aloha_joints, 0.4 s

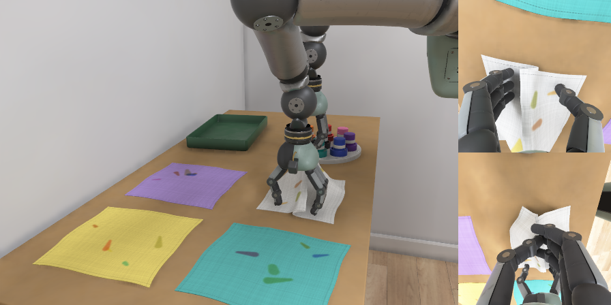R joints 103 3 -108 111 -69 6 10, 390 40 104, 0 0 -100, -99 -11 0, 0, tips 0 6 141, 23 4 141, 0 13 151, -23 4 141. L joints 98 43 -125 129 -63 -13 -3, 368 205 23, 0 0 -100, 99 10 0, 69, tips 0 44 145, 23 -42 147, 0 -43 147, -23 -43 147. Torso joints 750. Base. Camera 120 1037 443, 42 -84 -33, -90 -44 -4
[1.711, 0.744, -2.182, 2.250, -1.099, -0.230, -0.052, 0.55, 0.000, 0.044, 0.145, 0.023, -0.042, 0.147, 0.000, -0.043, 0.147, -0.023, -0.043, 0.147, 1.795, 0.057, -1.893, 1.929, -1.207, 0.104, 0.171, 0.00, 0.000, 0.006, 0.141, 0.023, 0.004, 0.141, 0.000, 0.013, 0.151, -0.023, 0.004, 0.141, 0.750, 0.000, 0.000, 0.000]

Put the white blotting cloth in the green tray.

[1.707, 0.747, -2.184, 2.247, -1.095, -0.236, -0.058, 0.47, 0.000, 0.039, 0.145, 0.023, -0.037, 0.147, 0.000, -0.038, 0.147, -0.023, -0.038, 0.147, 1.796, 0.057, -1.893, 1.929, -1.208, 0.104, 0.171, 0.00, 0.000, 0.025, 0.126, 0.023, 0.003, 0.141, 0.000, -0.017, 0.137, -0.023, 0.003, 0.141, 0.750, 0.000, 0.000, 0.000]
